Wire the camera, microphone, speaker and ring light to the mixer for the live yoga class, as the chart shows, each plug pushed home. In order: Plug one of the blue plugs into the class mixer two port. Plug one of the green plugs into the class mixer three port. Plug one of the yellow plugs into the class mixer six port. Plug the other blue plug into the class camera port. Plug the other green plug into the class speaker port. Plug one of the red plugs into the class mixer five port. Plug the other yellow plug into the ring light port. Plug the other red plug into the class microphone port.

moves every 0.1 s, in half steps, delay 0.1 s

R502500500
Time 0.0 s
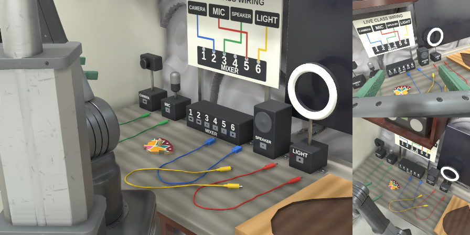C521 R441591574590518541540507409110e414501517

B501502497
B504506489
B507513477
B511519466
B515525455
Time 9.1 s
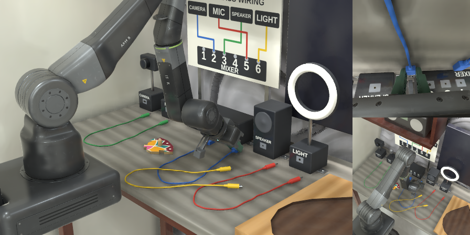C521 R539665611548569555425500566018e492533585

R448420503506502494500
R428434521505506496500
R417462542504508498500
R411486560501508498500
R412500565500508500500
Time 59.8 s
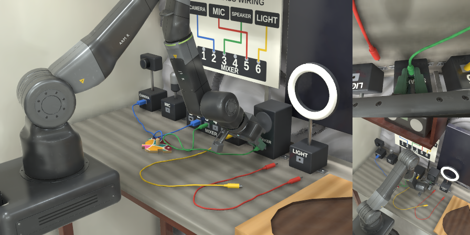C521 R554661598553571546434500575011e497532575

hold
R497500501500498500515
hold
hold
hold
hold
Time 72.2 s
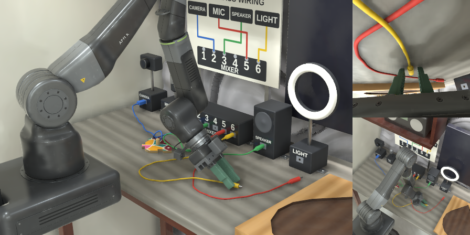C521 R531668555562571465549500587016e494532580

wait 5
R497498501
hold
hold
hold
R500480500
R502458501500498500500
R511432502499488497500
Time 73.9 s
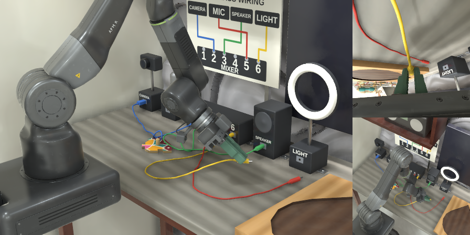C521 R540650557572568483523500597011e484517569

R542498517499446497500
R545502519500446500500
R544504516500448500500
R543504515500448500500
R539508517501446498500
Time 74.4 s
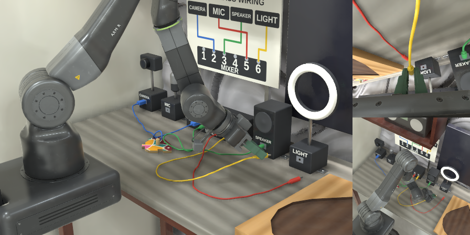C521 R553650562571568518474501597011e492521560

R534512517502446501500
R536524513501454503500
R539536510500462504500
R532540509499474502500
R522534507499484502500
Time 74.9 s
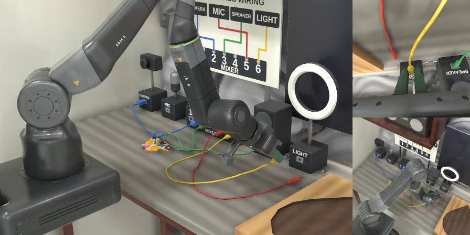C521 R563657565556570544438500578011e503531547

R508520505
hold
R498498499500500500500
hold
hold
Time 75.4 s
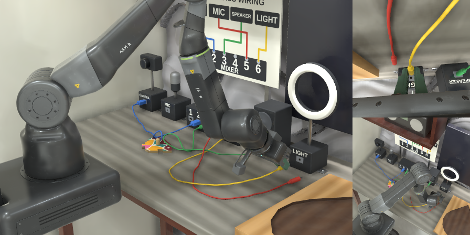C521 R565661566553571547434500575011e506533546

R514498511
R531498522499500502500
R537500528
R532500527
R526498523
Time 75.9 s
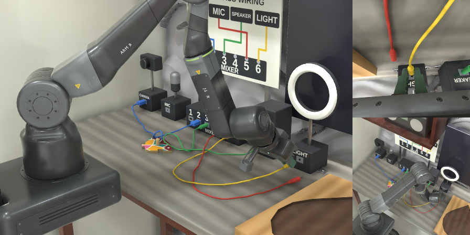C521 R572661570552572546434500575011e507535549

R520496517
R516496515
R520496517
R517496515
hold
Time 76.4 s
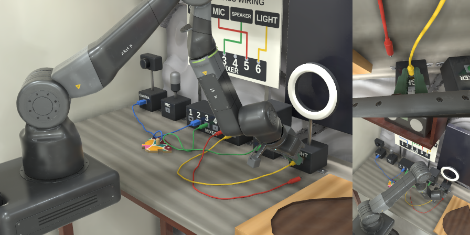C521 R576661574551573546434499575011e507536551

R501496503
R495496497
R493496496
hold
R494496498500500500500
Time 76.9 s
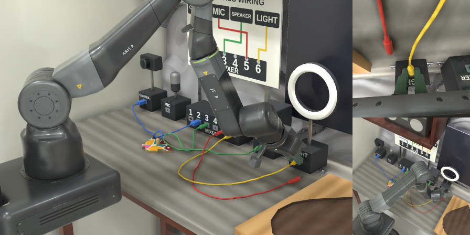C521 R576661574552571546434500575011e507536551

hold
R494496498500500500515
hold
hold
hold
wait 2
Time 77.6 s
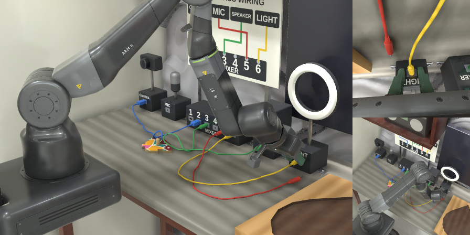C521 R575661573552572546434500575026e507536550

R496496500
R490484494
R482468484
R469460464501500498500
R458464447502502497500
R463482442503514495500
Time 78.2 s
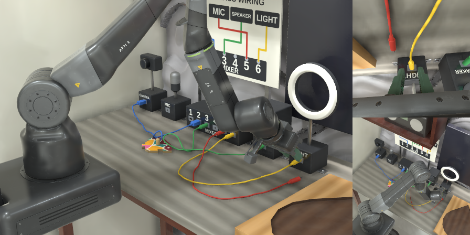C521 R571655568553571546434500575026e502529545

R478502448504524493500
R488514459503524495500
R491514469502516497500
R495508482501508498500
R496500495500504500500
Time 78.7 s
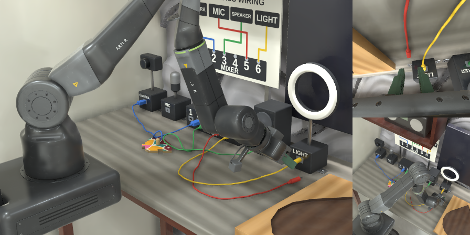C521 R566656556563567539447500585026e503530544

hold
R497498501
R500502500
R508512505
R516526512500502500496
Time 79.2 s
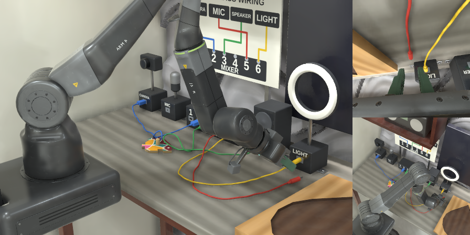C521 R567656556563567539448500585026e504531545

R521538516
R521544516498502499500
R515538510
R508528505
R502514504
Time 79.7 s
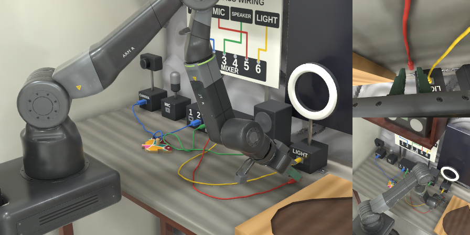C521 R572666559564567538449500586022e510540549

hold
hold
R498496499500500500478
hold
hold
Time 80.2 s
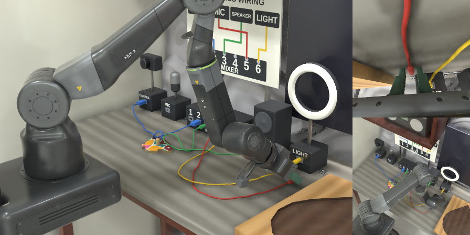C521 R572668560563568537449500586018e510541549

hold
hold
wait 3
R497478501
R497452501
R491426504502498497500
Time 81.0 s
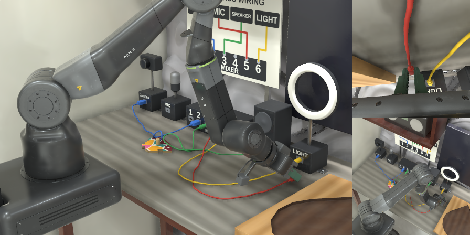C521 R572663560564568537449500586011e508537548

R484408507505498492500
R478398512506498490500
R470400521506498490500
R453420541505496492500
R437446559503496495500
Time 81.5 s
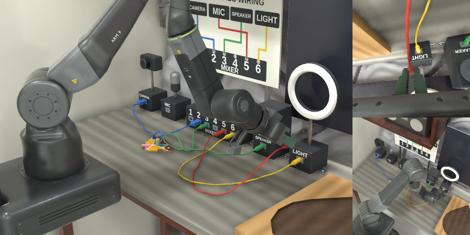C521 R565639565568561542447500585011e492519549

R428474573502496497500
R427496579500496500500
R426506581499496502500
R424506580499496502500
R424506580500496500500
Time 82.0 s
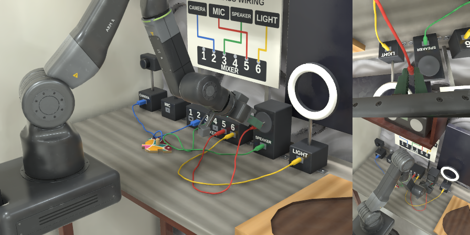C521 R545637585566560544445500583011e481513566

R426506581500496500500
R424506580500496500500
R424506580499496502500
R424506580499496502500
R426506581499496502500
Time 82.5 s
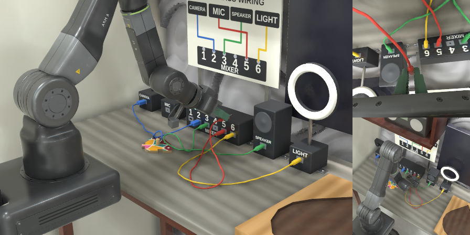C521 R525639606565561546442500582011e468513584

R425508578500496500500
R425508578500496500500
R425506578499494502500
R426504581
R427506579501496503500
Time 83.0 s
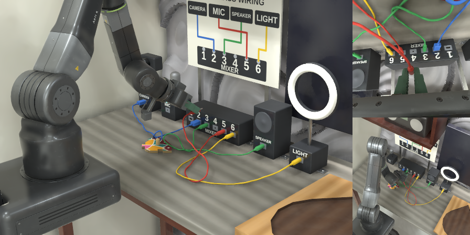C521 R507641625563561547440501580011e455513596

R427506579
R425506578500496500500
R425506578499494502500
R427506579
R428508577501496503500
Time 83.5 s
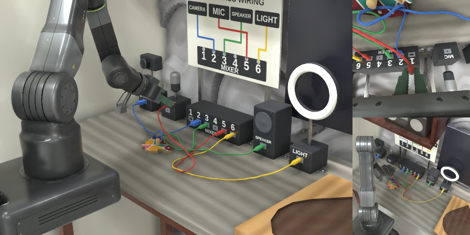C521 R485643649561562549437501578011e436514605

R434522574499494502500
R445536569498494503500
R462554561496496507500
R476566549496498507500
R488560535496498507500
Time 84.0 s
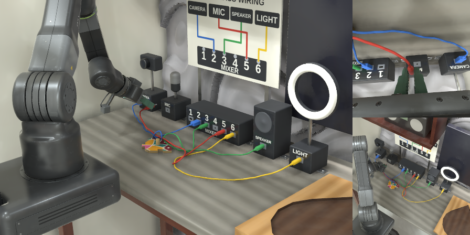C521 R471655666558565549435501576011e430524618

R493544522497498505500
R497522508
hold
hold
hold
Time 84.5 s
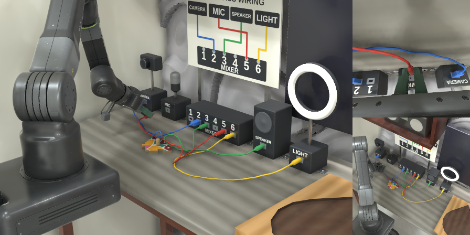C521 R470661670556567549434501575011e430529622

hold
hold
hold
R502498497
hold
hold
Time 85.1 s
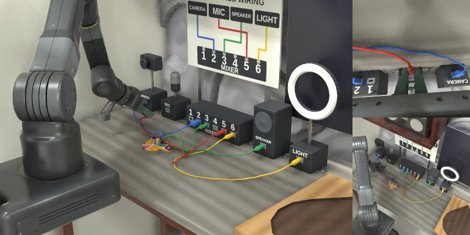C521 R471661669556567549434501575011e430529622

hold
R515496507
R532496517500502500500
R542498524501502503500
R541498526
R533496523
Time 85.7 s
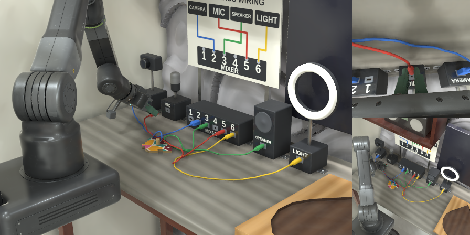C521 R477661674555568548435500576011e436530621

R524496518
R519498514
R518498513
R519498514
R519498514
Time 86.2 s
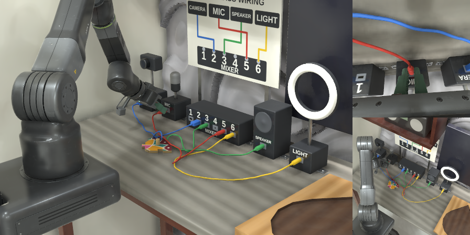C521 R483661678555569548434500576011e440531621

R518498513
R510498506
R503496499
R496496495
R494496494
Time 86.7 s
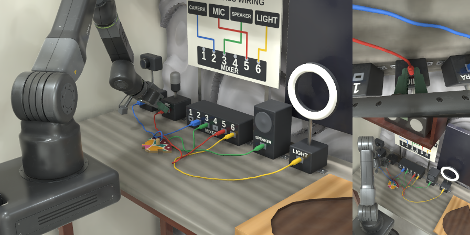C521 R484661679555569548434500575011e441531621

hold
hold
R497496493500502500516
hold
hold
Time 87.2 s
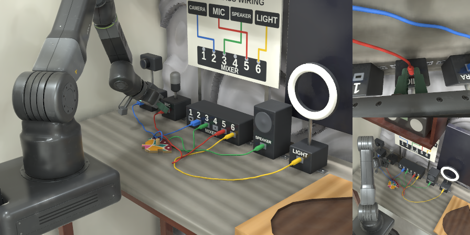C521 R483661679555568548435500576011e440531622

hold
hold
hold
R496492495
R490476489
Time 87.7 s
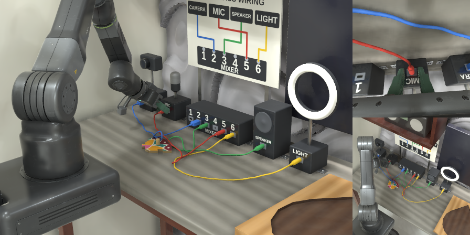C521 R483660678556568548435500576027e440530621

R481456481
R469440471
R455432460500500500523
R447432453
R444436450500500500540
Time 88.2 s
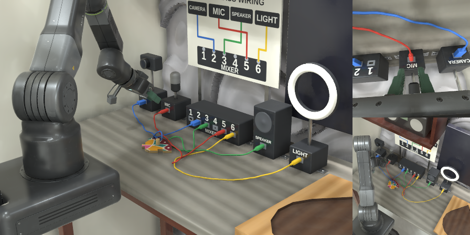C521 R473645670556568548435500576029e433517609

R444438450500500500540
R452448456500500500530
R466462467
R479478480
R491490492
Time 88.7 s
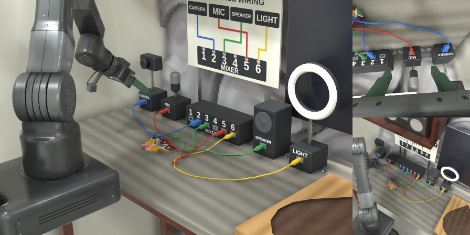C521 R462633660556568548435500576081e426506596

hold
hold
hold
hold
hold
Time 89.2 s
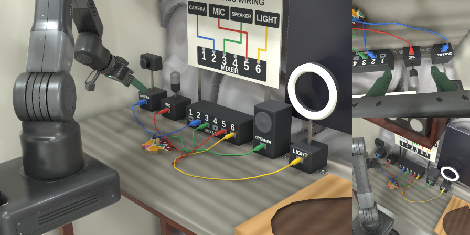C521 R462633660556568548435500576081e426506596

hold
hold
hold
hold
hold
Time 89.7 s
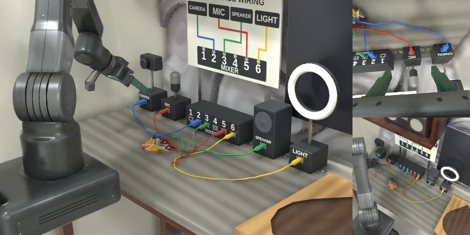C521 R462633660556568548435500576081e426506596

done
